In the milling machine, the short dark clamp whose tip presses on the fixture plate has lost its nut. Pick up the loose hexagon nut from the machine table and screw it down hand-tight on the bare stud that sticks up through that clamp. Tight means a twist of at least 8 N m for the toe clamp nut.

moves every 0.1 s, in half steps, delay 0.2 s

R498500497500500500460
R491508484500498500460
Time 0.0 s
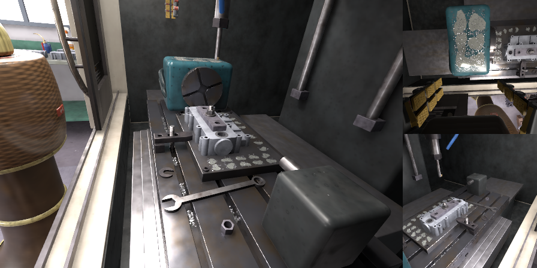C528 R467488494499600500528500404132e383389437

R480522465500496500460
R466536441500492500500
R455544425502490499460
R451550418500488500460
R450552416500488500460
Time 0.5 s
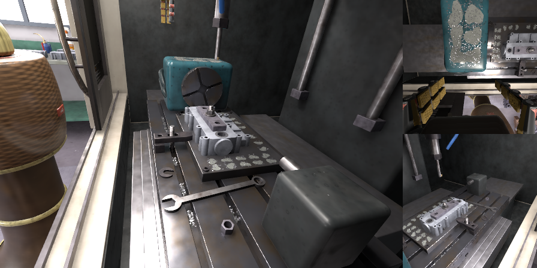C528 R462493485499600500532500405119e380387434

R453554418500488500460
R453554418498490501460
R451554418498490501460
R450554416498488501460
R450552416500488500466
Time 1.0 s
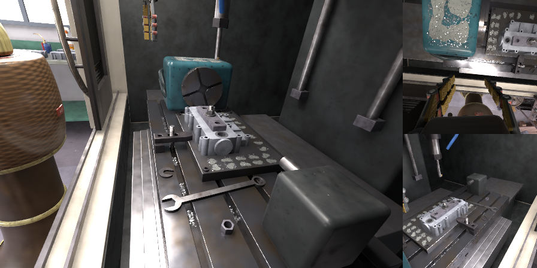C528 R448508463499600501542501409074e372382424

R452552417500488500500
R456552415498488501500
R461552412497488499500
R474552409497490499500
R485550405498490501500
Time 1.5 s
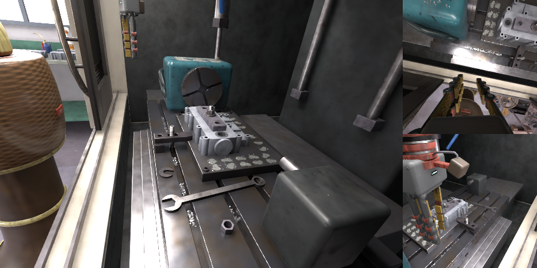C528 R436522441499600501552501415035e367381416

R502546402500488500500
R517542401500488500500
R534534402497488499500
R546530407497488499500
R558526412497488499500
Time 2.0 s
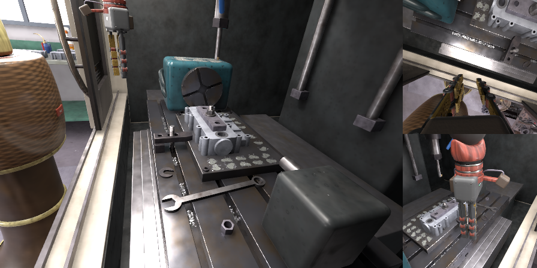C528 R435534416499600501561502421035e372383409

R567520416497490499500
R571518418497490499500
R571516418499488498500
R572516420498488497500
R572516420496488498500
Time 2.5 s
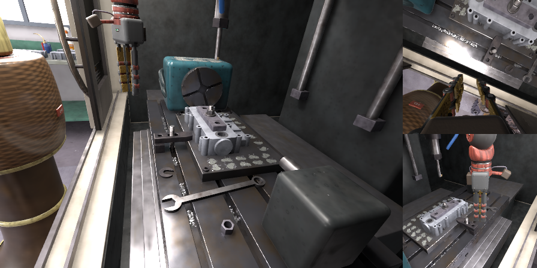C528 R453541390499600501570502429035e389392397

R570518421497488499500
R572516420499490498500
R570516421499490498500
R571516423498488497500
R571518423496488498500
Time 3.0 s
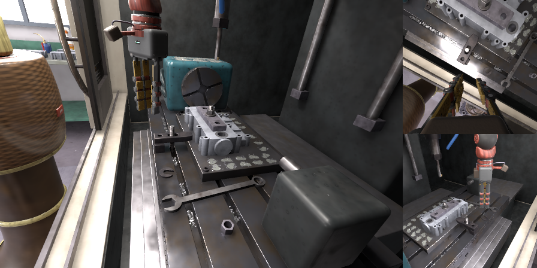C528 R472545368499600501577502437035e403403385

R571516423497488499500
R571516423499490498500
R569516424498490497500
R569516424498488497500
R569516424499488498500
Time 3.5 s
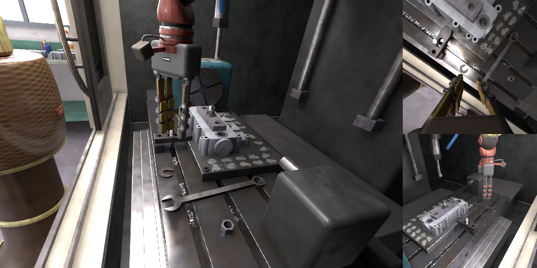C528 R491550346499600501584501445035e415417374

R569522424499490498500
R568530425498490497500
R563540429498490497500
R559552434
R546562448499496498500
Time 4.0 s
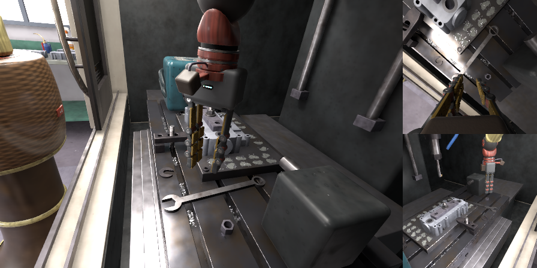C528 R508556327499600501589501454035e424434364

R530564467
R516556484
R507542496
R501526502
hold
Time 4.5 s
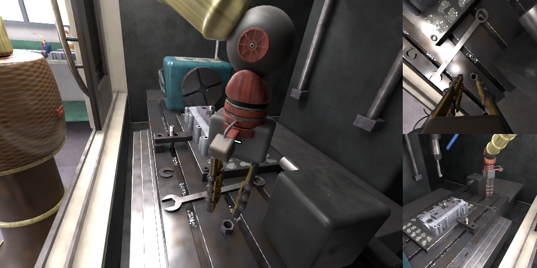C528 R518571316499600501590501456035e431459357

R497502502
hold
hold
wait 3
R493500504
hold
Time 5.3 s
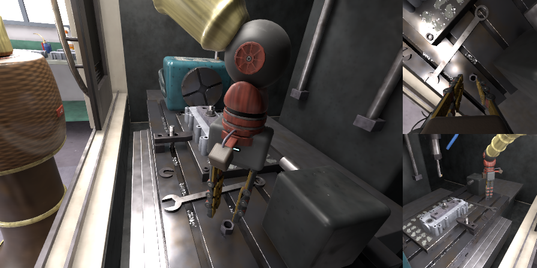C528 R518574316500600501590500456035e432461357

hold
hold
R498502501
R500506500
R500508500
R502508499
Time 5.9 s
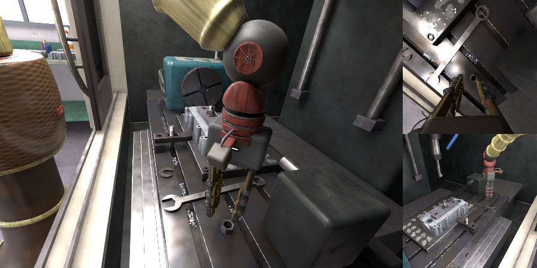C528 R518574316500600501590500456035e432461357

R502508499
R500508500
R500510500
R500510500
R498510501
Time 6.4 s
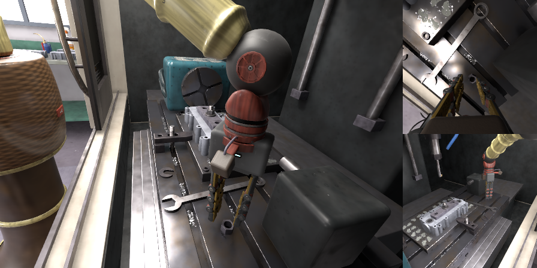C528 R519576315500600501590500456035e432465356

R498508501
R498510501
R498510501
R498510501
R498508501
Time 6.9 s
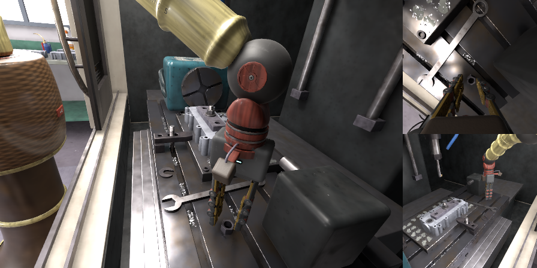C528 R520579315500600501590500456035e433468356

R497510502
R497510502
R497510502
R497508502
R497506502
